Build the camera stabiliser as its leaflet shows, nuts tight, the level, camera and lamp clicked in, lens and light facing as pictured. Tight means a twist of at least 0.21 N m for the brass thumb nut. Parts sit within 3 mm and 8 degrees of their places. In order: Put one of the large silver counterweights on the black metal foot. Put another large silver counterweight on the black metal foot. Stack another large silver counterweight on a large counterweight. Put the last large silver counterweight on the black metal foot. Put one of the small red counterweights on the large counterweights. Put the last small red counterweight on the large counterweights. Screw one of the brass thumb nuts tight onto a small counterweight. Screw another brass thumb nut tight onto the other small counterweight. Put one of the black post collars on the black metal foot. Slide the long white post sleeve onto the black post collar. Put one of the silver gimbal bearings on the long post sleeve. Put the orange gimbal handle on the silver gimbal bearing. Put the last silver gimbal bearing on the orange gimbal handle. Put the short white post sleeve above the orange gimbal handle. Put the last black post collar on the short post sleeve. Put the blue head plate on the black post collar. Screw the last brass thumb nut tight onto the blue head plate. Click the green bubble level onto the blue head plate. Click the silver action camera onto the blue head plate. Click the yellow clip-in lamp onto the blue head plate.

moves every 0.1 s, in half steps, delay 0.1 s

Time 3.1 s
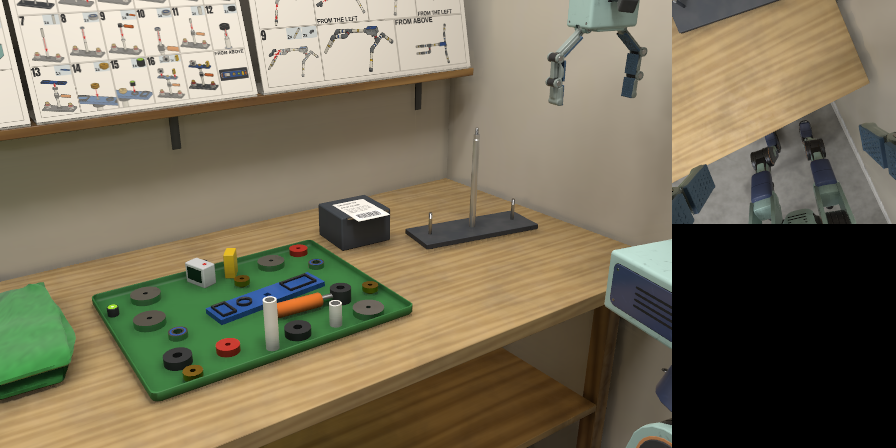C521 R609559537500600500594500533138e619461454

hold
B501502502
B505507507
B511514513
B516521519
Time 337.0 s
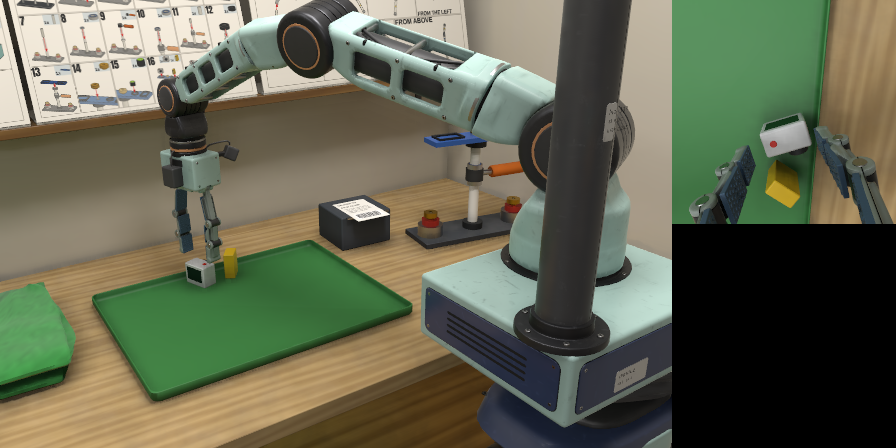C521 R434624538500600500422501563066e494525482

R499500502
hold
hold
R498512499500498500500
R494524498500496500500
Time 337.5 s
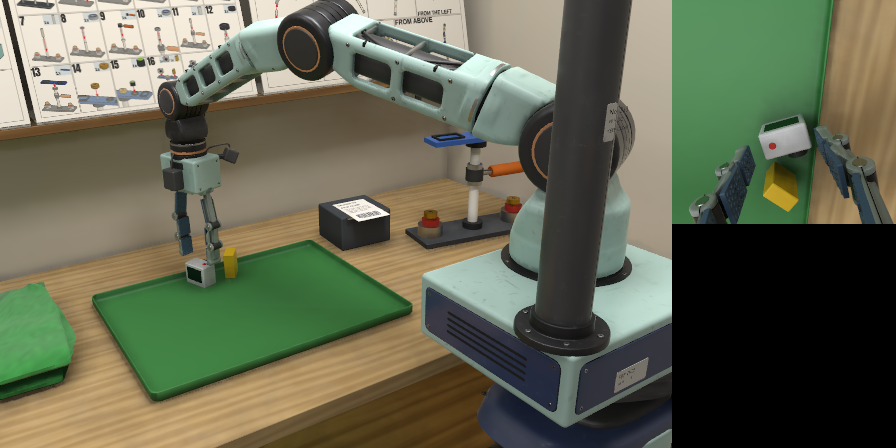C521 R433624538500600500422500563066e494526482

R496530499
R499522498
R501512498
R500504500
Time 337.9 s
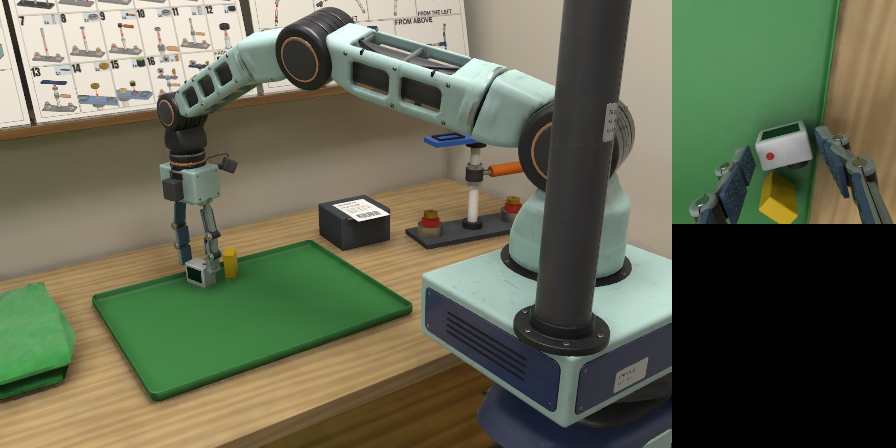C521 R433629538500600500421500561066e494529482

hold
R500500500500500500481
hold
hold
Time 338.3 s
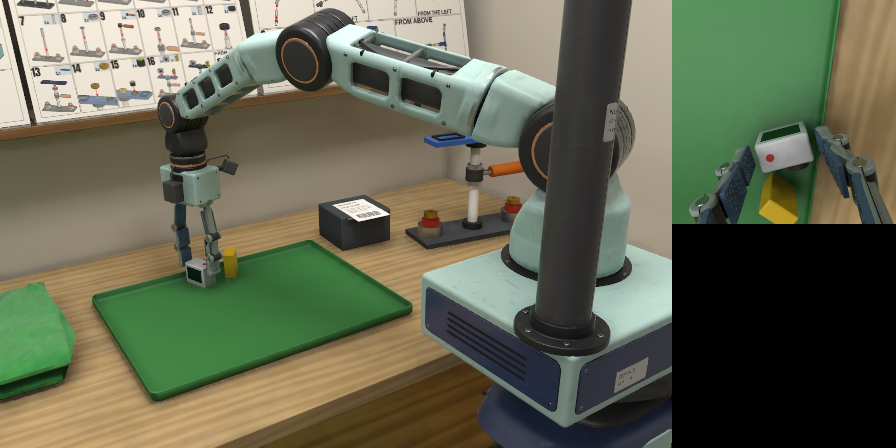C521 R433630538500600500421500561060e494529482

hold
hold
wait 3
R500476500500500500490
R501452502500502500500
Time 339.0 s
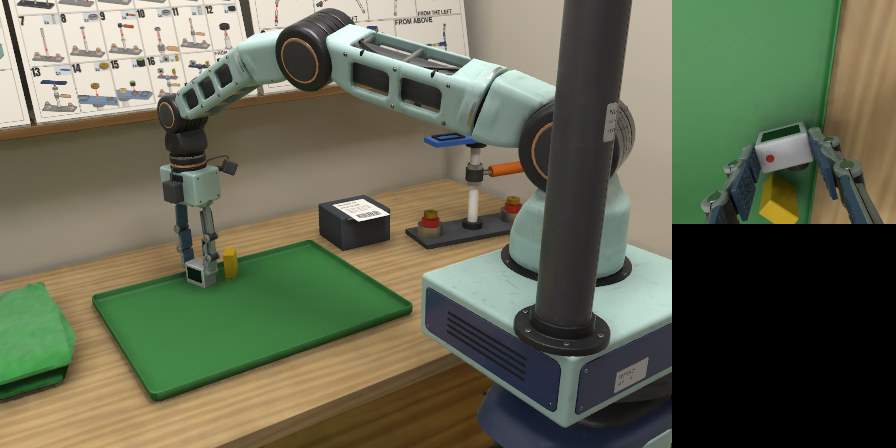C521 R433629537500600500421500561051e494528482

R510430507500512500500e507460490
R521422514500524500500
R535422523500532500500
R549434531498536499500
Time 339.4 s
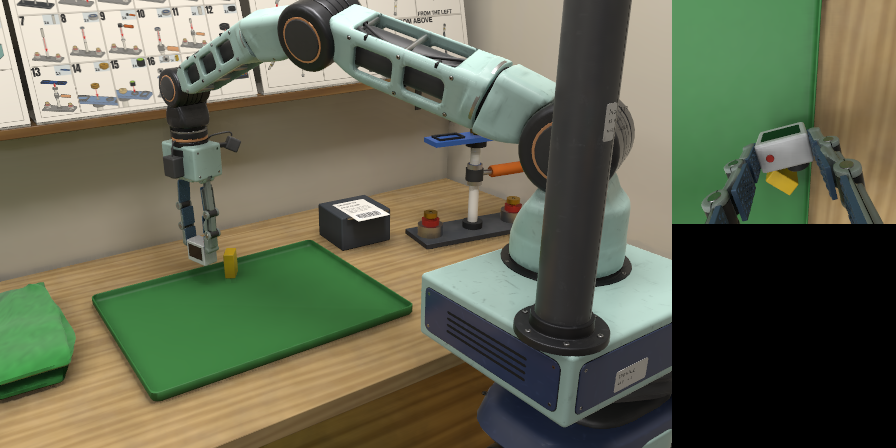C521 R436614540499600500429499570051e497517480

R558442538498538499500
R560450536501538498500
R564454537501538498500
R567458536500538500500
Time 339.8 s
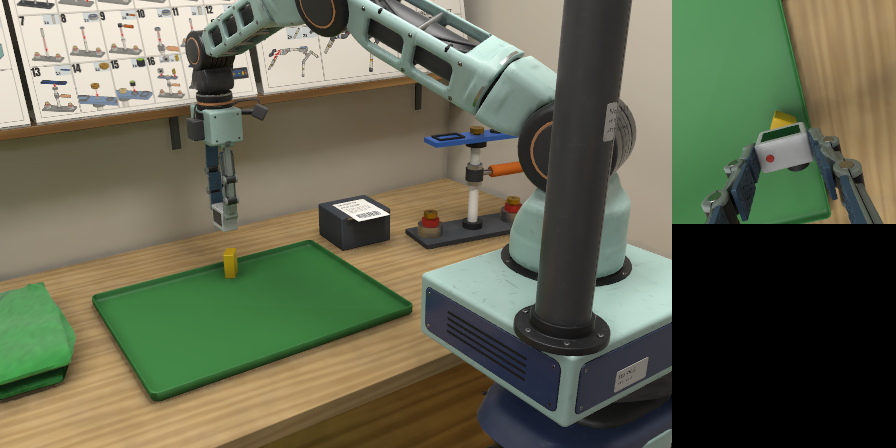C521 R448602547500600500452500588051e503507482

R570460537500538500500
R575462536499538498500
R577464537499538498500e524476505
R575468534500536500500e522476502
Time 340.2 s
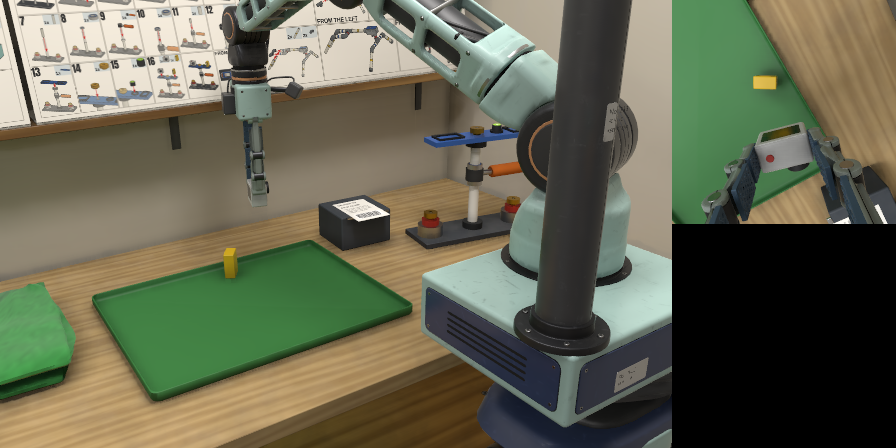C521 R464593555500600500480500598051e509500483

R578466533500536500500
R580468534501538498500
R582468534501538498500
R582470532500538500500
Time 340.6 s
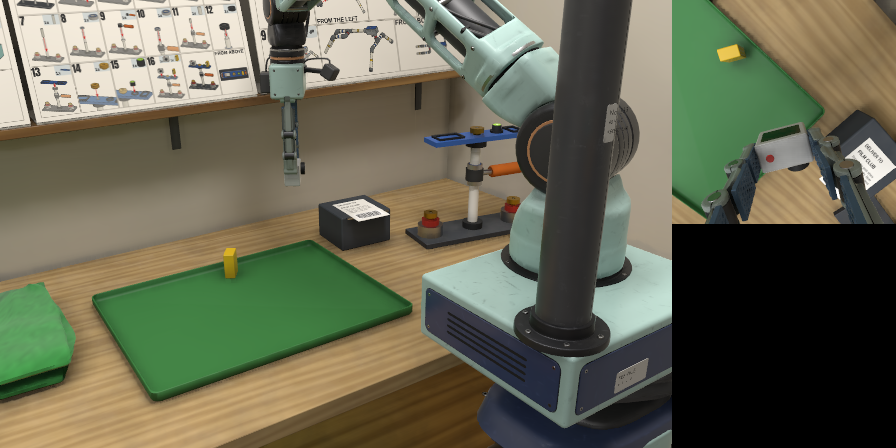C521 R482586562500600500508500600051e516495484

R585470531498538499500
R584468533498538499500
R586468533501538498500
R587468531501538498500e524490509
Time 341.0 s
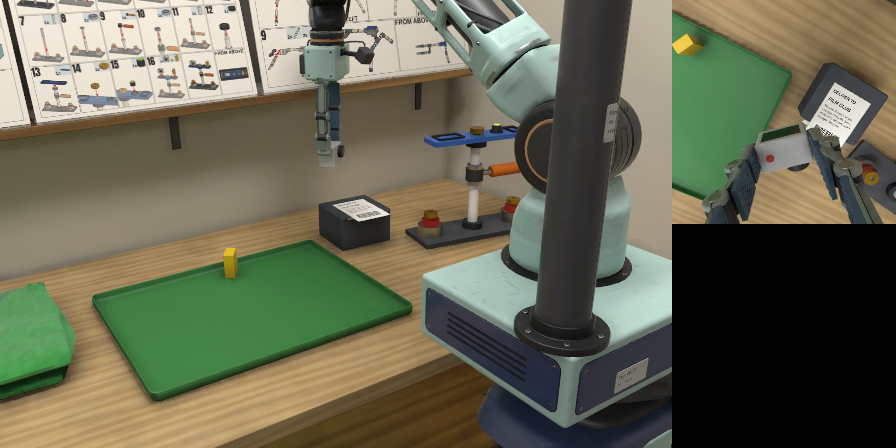C521 R500580569500600500536501593051e523491487

R587466530500538500500e523492513
R587468531500538500500
R589470532501538498500
R589472532500536500500
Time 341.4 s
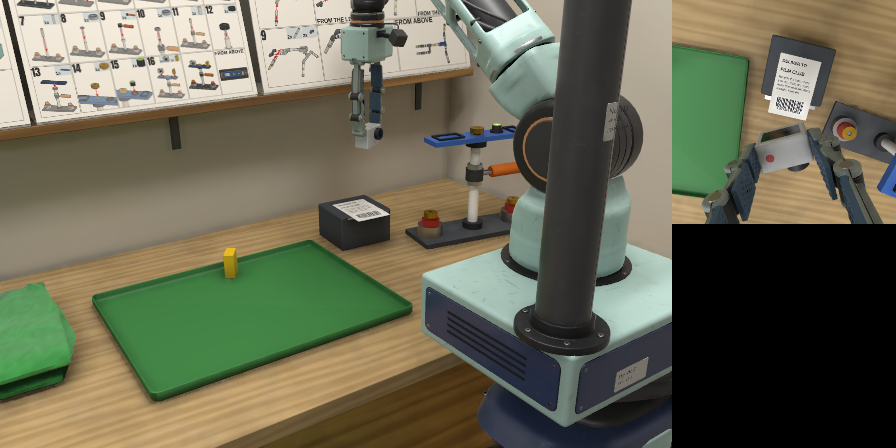C521 R519573576500600500562500579051e529490490

R587472531500536500500
R590474533500538500500
R586480533500538500500
R586484533501538498500
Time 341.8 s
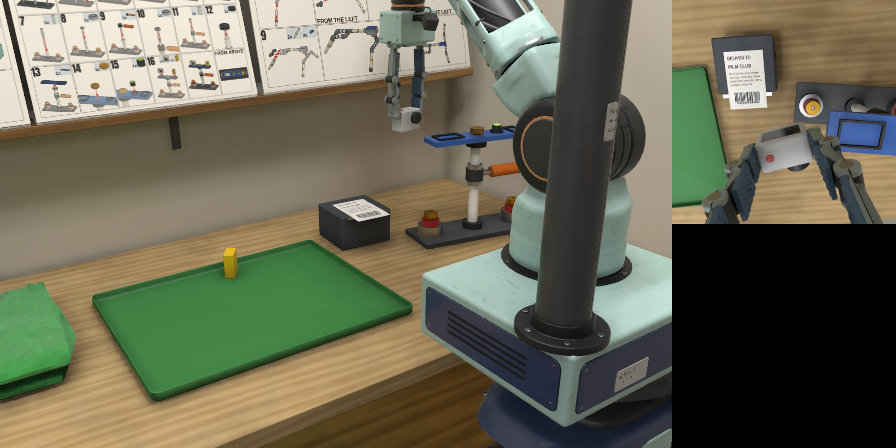C521 R538567583500600500581500558051e537491496

R576492531501532498500e526522531
R561502526500526500500e523524528
R541512518500518500500e515516519
R522516509500510500500e505510510
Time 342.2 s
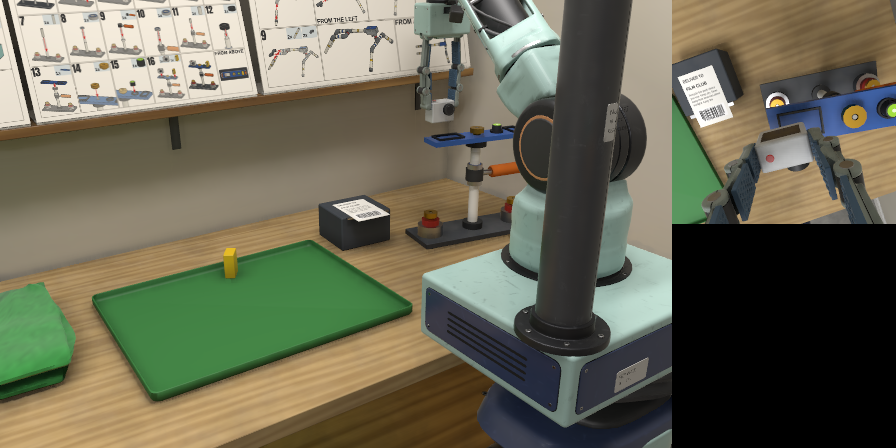C521 R554566589500600499592500538051e542496502

R508512502e499504502
R502504501
hold
hold
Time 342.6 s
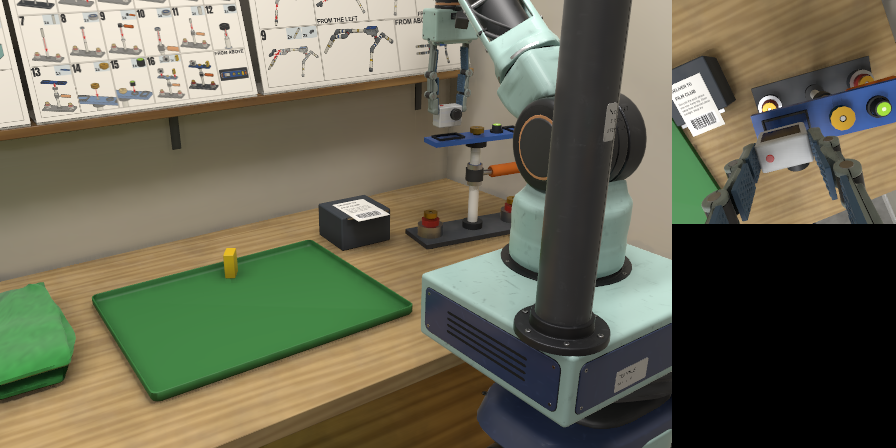C521 R556568589500600500593500536051e542497503

R503514503500502500500
R507526504500504500500
R505528504500504500500
R502520501
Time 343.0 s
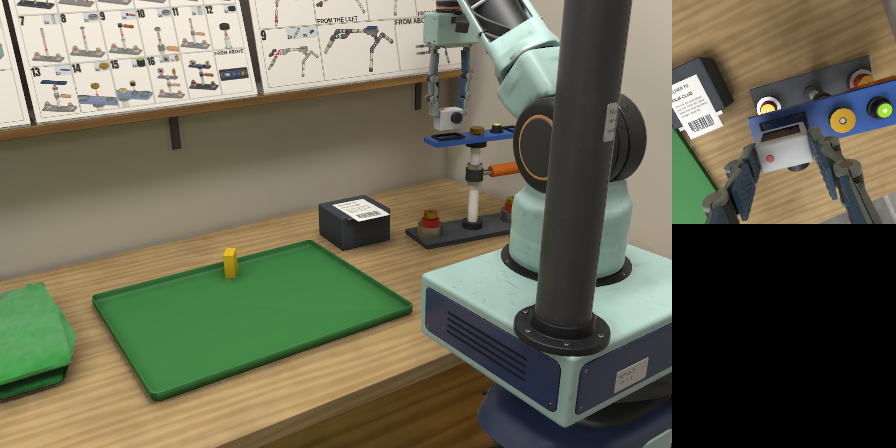C521 R557572590500600499594500534051e542498504

R500518500
R500518500
R500518500
R500520500
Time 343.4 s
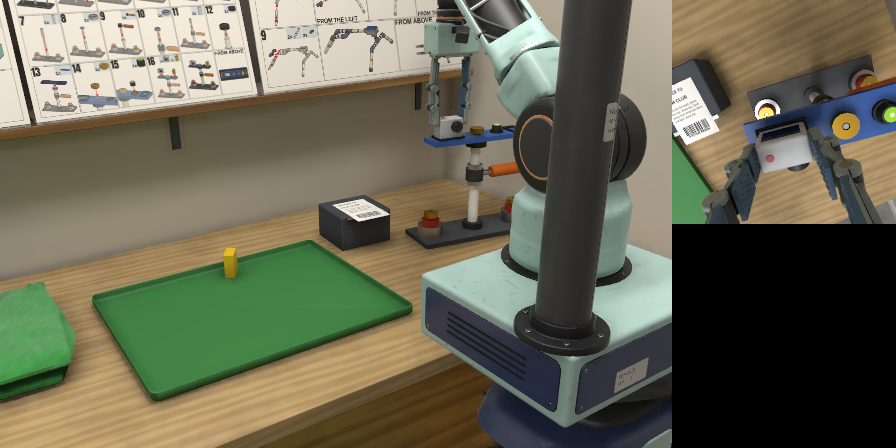C521 R557575590500600500594500534051e542498504

R500526500
R500532500
hold
hold
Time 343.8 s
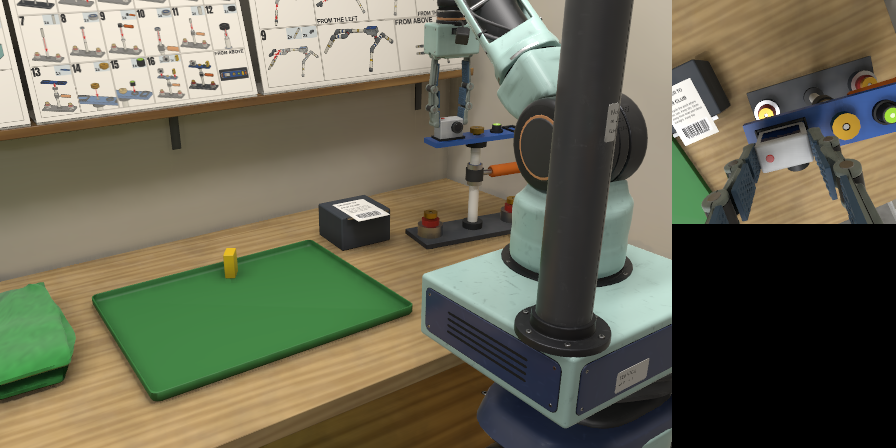C521 R557575590500600501594499534051e542498504

R500520500
R500512500
R500506500
R500500500
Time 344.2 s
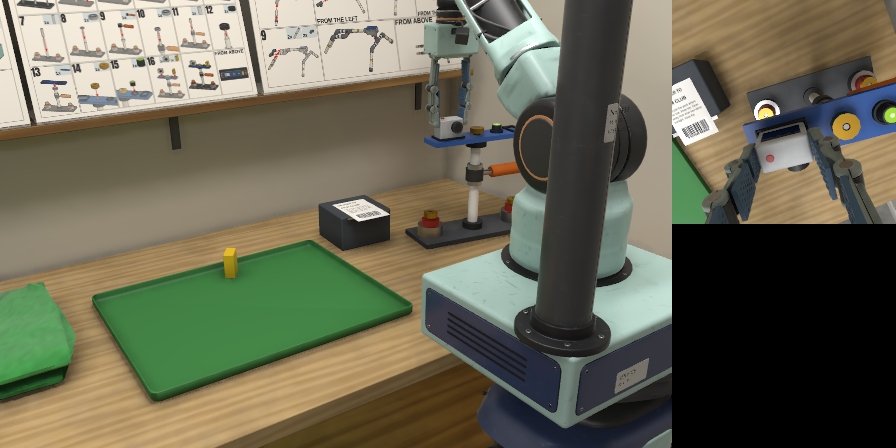C521 R557575590500600500594500534051e542498504

R500498500
R500496500
hold
hold
R500496500498500499511
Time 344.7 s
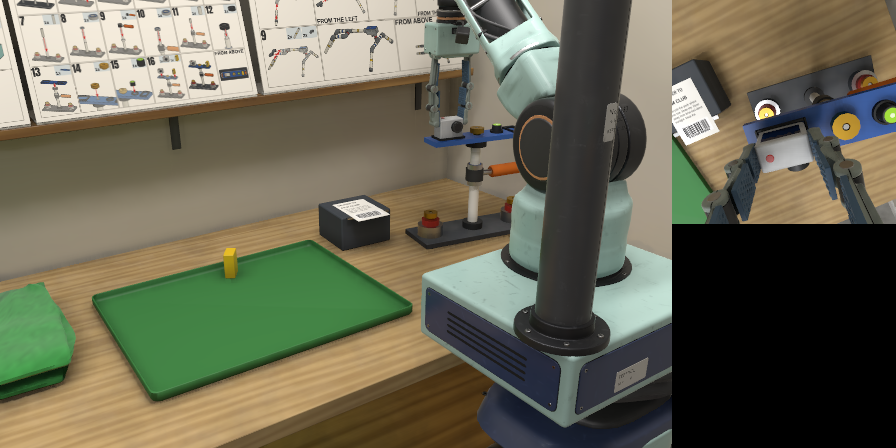C521 R557575590500600500594500533051e542498503

hold
hold
hold
R501490498
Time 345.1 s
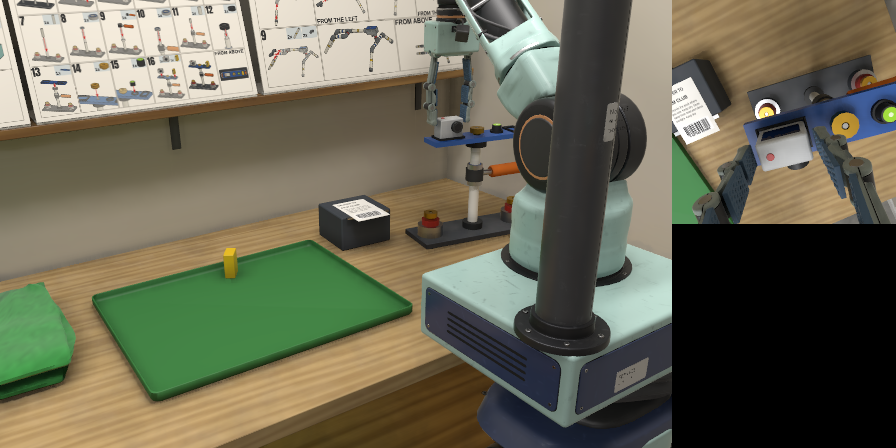C521 R557574590500600499594500533062e542498504

R499468498500498500500
R493452496502492501500
R481450492502484501500
R466458488500476500500
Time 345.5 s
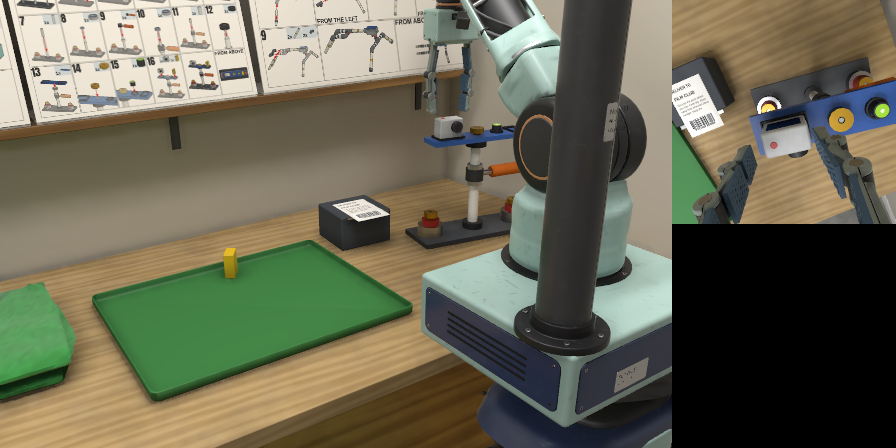C521 R555566589500600500592500539062e543495502

R453472482500470500500
R448488479502464501500
R444500477502462501500e474484474
R444508477499464502500e474488476
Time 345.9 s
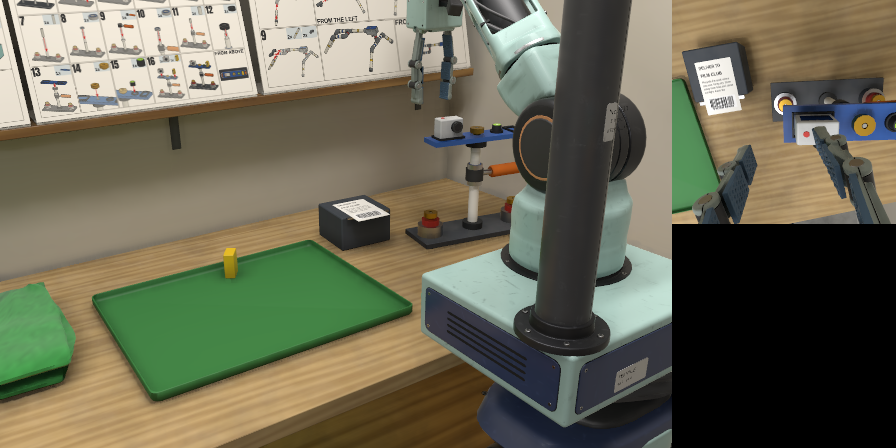C521 R544562585499600501579500561062e539491496

R444514477499464502500e480488477
R444516477502462501500
R444520477502462501500
R444522477501464502472
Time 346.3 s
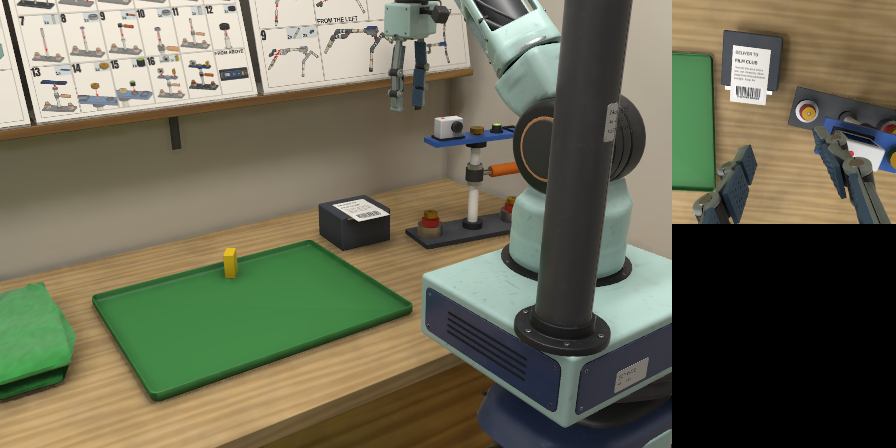C521 R531566580498600502559500581062e535488491

R445526476499464502500
R445526476499464502500
R442528477501464502500
R444530477501464502500
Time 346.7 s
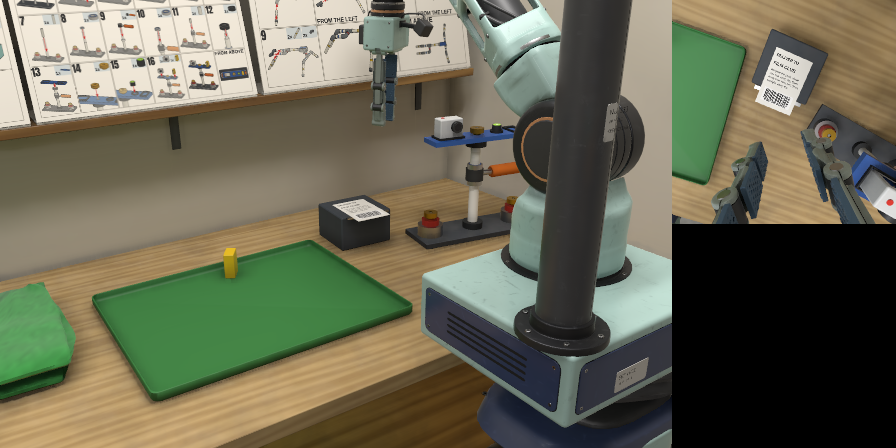C521 R519572575496600501534500594034e532487488

R446530478499464502500
R444532477499464502500
R444532477501462502500
R444532477501462502500e479508494
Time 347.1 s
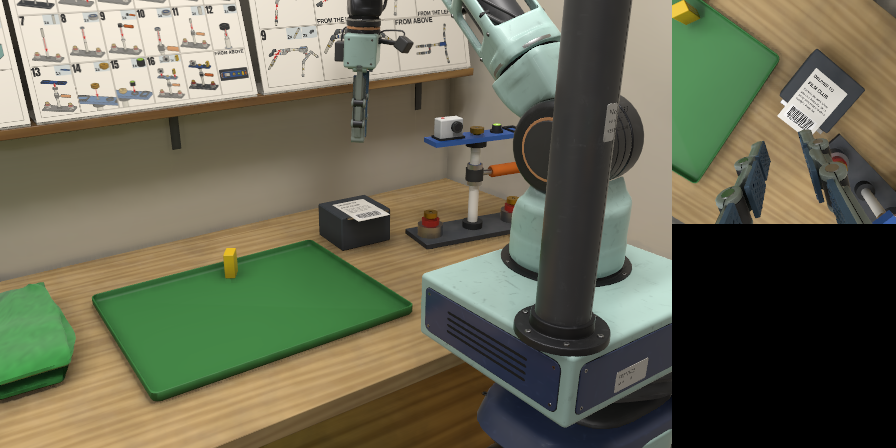C521 R507579571495600500507500600034e529487487

R445532476499464502500
R442532477499464502500
R444532477499462502500
R446532478499464502500
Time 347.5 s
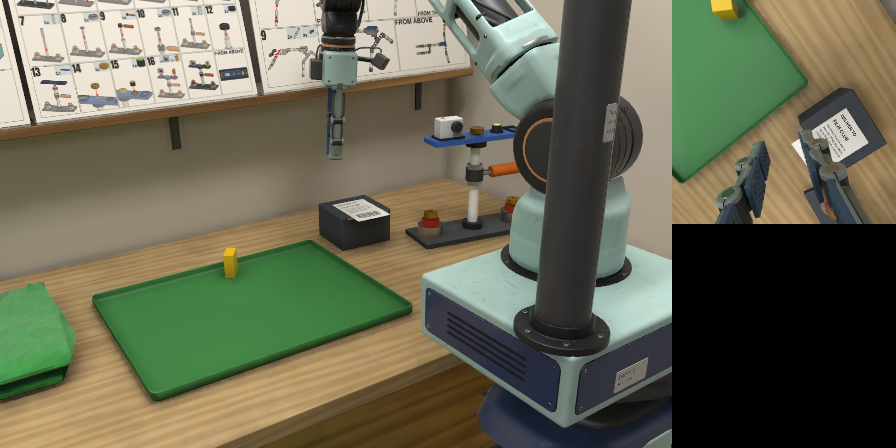C521 R495586565494600498478501598034e524490487

R448532479501464502500
R446532478499462502500
R447532476499464502500
R446532478499464502500
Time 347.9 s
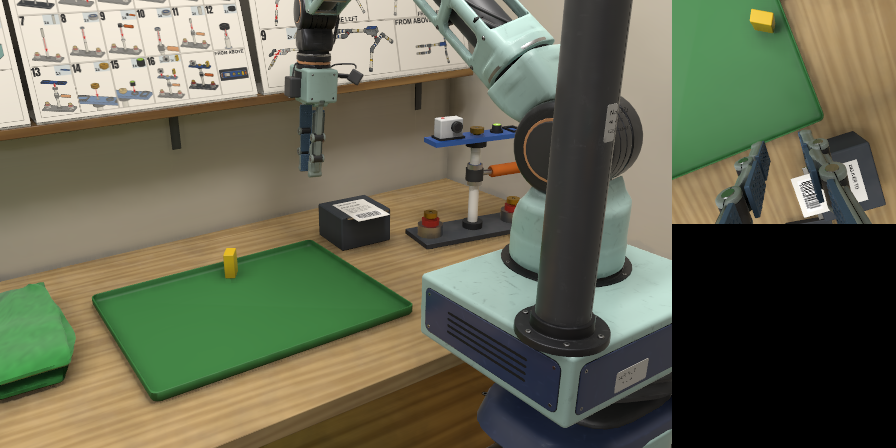C521 R483593561493600496452500588034e521494488

R448532479499464502500
R448532479499462502500
R448534479499464504500
R450532479499464502500e476530505
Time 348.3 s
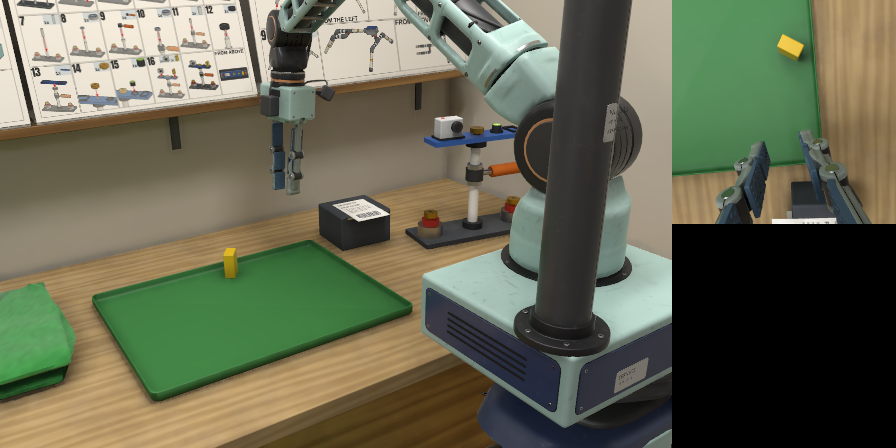C521 R471600556494600493430500571034e517499489

R450532479499464502500e472532504
R448534479499464502500
R450534479499462502500
R452534480499462502500
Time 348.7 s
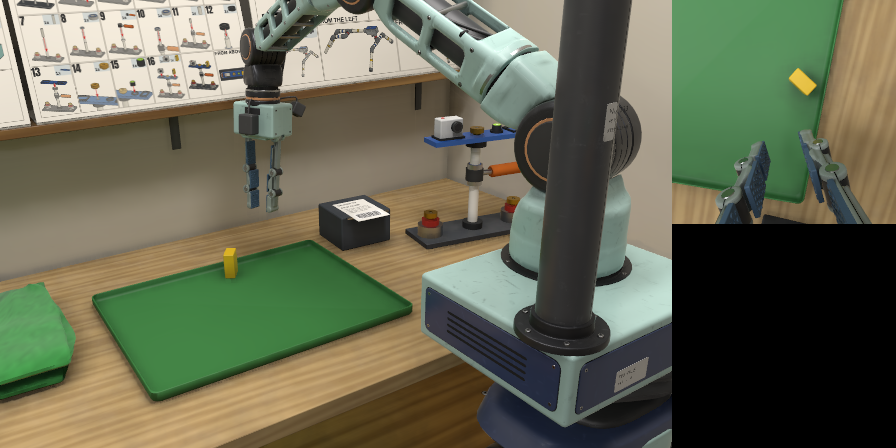C521 R460607552495599491413500548034e511507491

R454534480500464500500
R457534483500464500500
R459534484500464500500
R465532486501466502500
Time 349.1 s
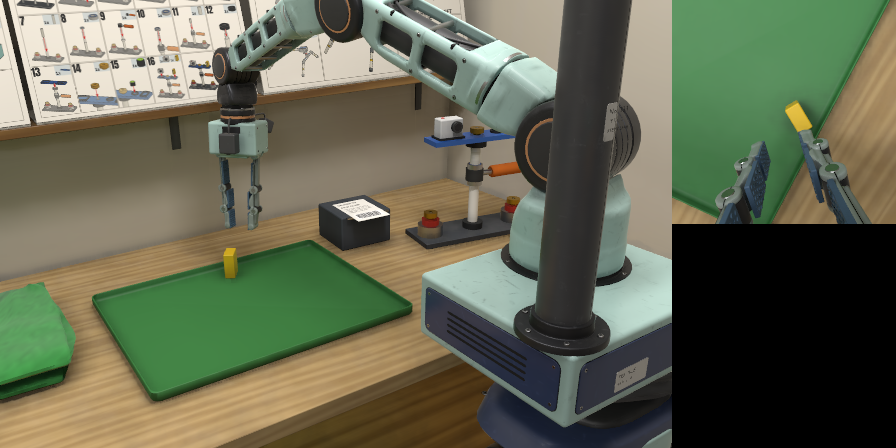C521 R451615548498599489403501522034e506517492

R472530488501470502500
R481524492500478500500
R490518497500484500500
R496510499499490502500
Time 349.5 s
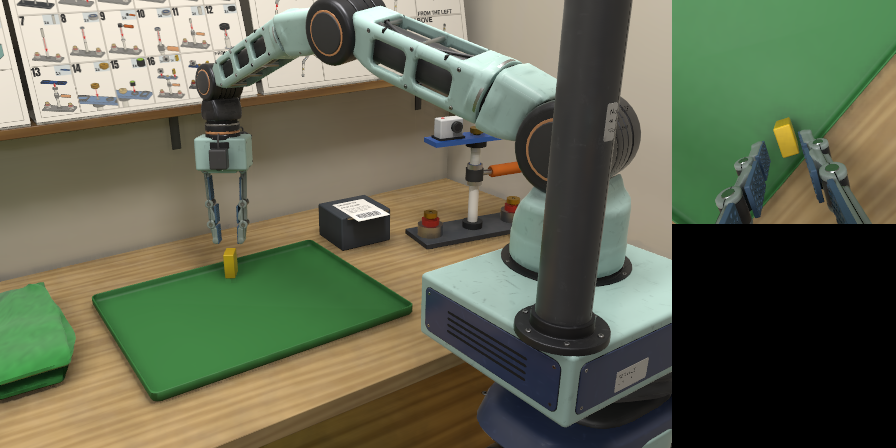C521 R446620546500599489400501504034e503523492

hold
R500500500
hold
hold
R500514500500498500500
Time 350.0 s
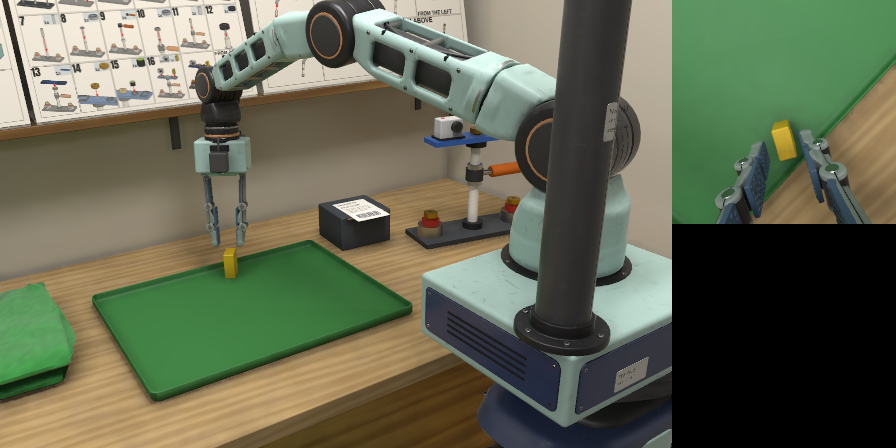C521 R446620546499599489400500503034e503523493

R499528502
R501536502
R501532502
R500528500
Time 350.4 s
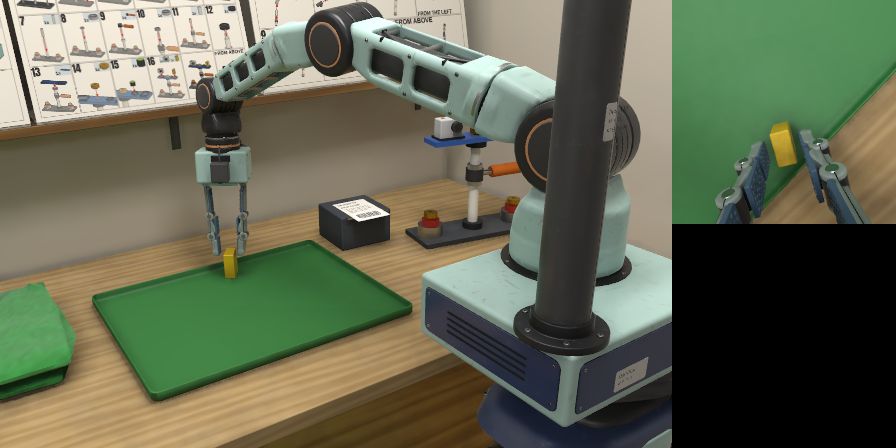C521 R446627546500599489400500502034e503528494

R500520500
R501512498
hold
R500500500
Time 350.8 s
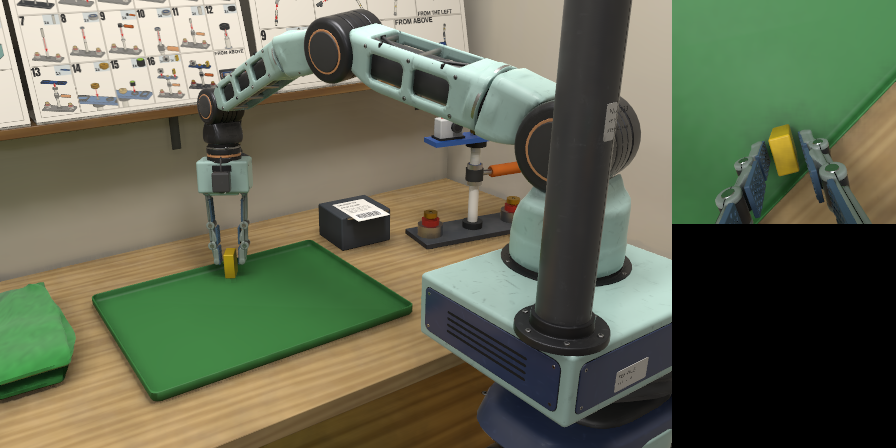C521 R446630546500599489400500502034e503529494

R500500500500498500481
hold
R500500500
hold
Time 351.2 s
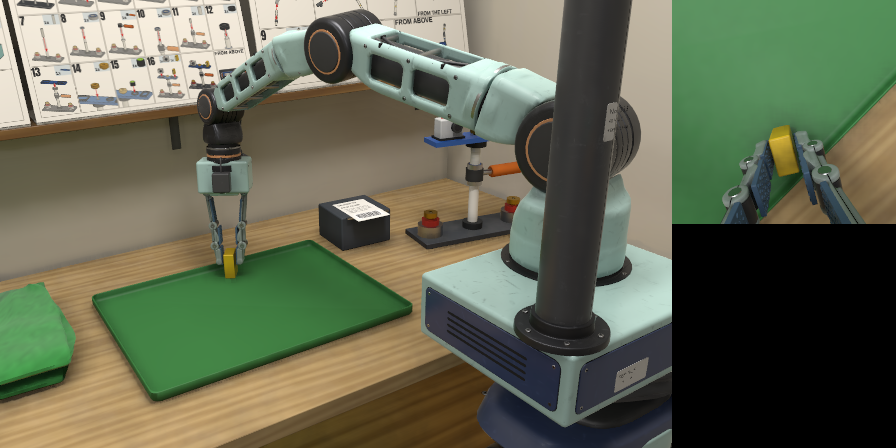C521 R446630546500599489400500501020e503529494

hold
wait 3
R502478501500506500490
R506458500500512500500
R521442500500522500500
